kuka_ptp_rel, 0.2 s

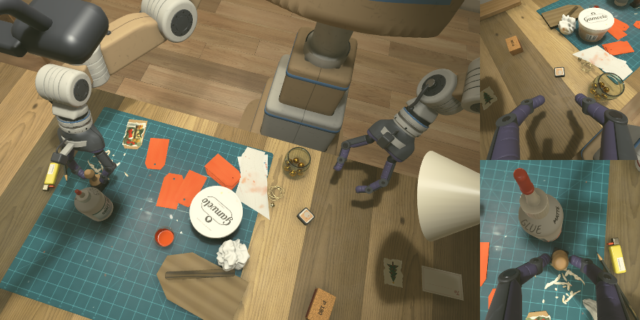R joints 37 13 28 61 -31 -78 85, 542 -451 50, 37 3 -93, 9 -100 0, 29, tips 0 -24 146, 0 22 146. L joints 92 29 -128 124 -25 -46 -144, 389 112 106, 50 -36 -79, -57 -82 1, 48, tips 0 32 146, 0 -32 147. Torso joints 509. Camera 709 -75 716, -42 -8 -90, -29 96 4

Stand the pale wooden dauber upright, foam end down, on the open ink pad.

R: GRIP(34.6)
